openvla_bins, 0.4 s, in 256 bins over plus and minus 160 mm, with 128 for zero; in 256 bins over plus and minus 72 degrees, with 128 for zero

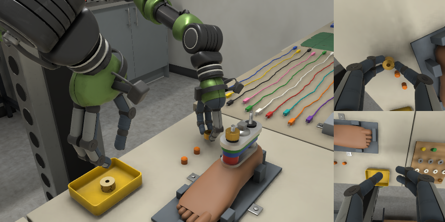R -89 58 482, 4 88 46, -54 41 -74, 28, tips 0 -23 146, 12 22 147, -12 23 146. L 110 54 803, 2 86 51, 27 48 -83, 19, tips 0 18 145, 12 -18 146, -12 -18 146. Base. Camera 464, -4 -88 -47

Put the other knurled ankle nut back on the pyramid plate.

128 128 128 128 128 128 56 128 128 128 128 128 128 128 128 128 130 74 91 128 128 128 9 128 128 128 128 128 128 128 128 128 128 128 128
